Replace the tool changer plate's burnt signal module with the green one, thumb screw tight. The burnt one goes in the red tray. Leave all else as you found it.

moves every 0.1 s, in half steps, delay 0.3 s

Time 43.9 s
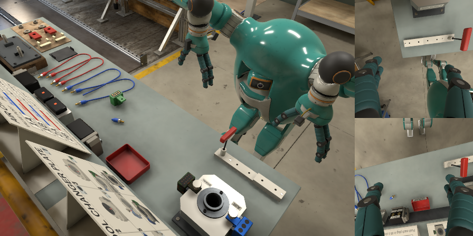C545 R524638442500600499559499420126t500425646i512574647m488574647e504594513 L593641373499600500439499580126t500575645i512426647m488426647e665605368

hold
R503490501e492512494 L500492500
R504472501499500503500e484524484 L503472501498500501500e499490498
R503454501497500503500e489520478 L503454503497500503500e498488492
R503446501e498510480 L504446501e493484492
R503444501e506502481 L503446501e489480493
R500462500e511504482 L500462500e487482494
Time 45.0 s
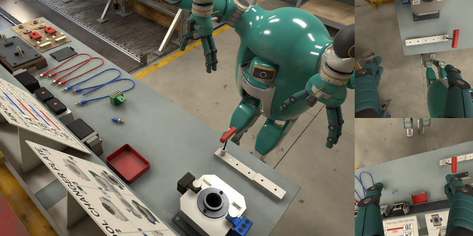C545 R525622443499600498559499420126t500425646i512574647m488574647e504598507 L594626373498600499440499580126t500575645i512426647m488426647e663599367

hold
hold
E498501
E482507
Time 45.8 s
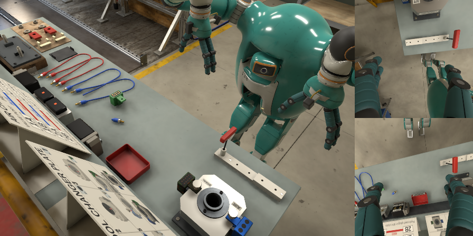C545 R524624442500600499559499420126t500425646i512574647m488574647e505599506 L593628373499600500439499580126t500575645i512426647m488426647e661601366

E380546
E400538
E435525
hold
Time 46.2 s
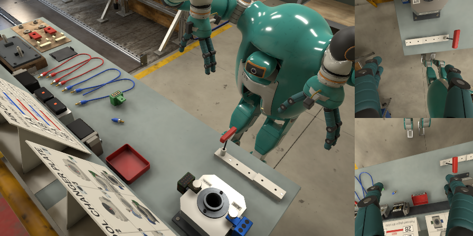C545 R524624442500600499559499420126t500425646i512574647m488574647e505599506 L593628373499600500439499580126t500575645i512426647m488426647e661601366

hold
hold
hold
hold
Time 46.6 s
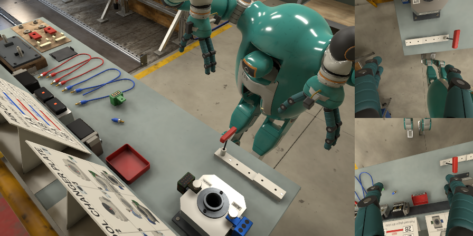C545 R524624442500600499559499420126t500425646i512574647m488574647e505599506 L593628373499600500439499580126t500575645i512426647m488426647e661601366

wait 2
B506502505
B519505517
B534509530
B546512540
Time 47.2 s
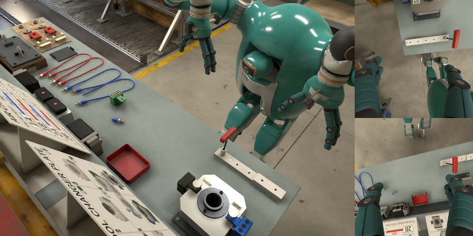C545 R524624442500600499559499420126t500425646i512574647m488574647e505599506 L593628373499600500439499580126t500575645i512426647m488426647e661601366

B553514545
B554515546
B549514542
L505498503 B539511535
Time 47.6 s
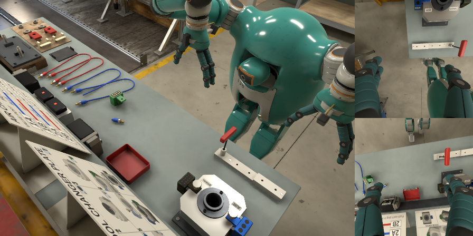C545 R520624420500600499567499426126t500425646i512574647m488574647e496599487 L595628358499600500432499573126t500575645i512426647m488426647e663601359

B525507523
B510503510
hold
hold
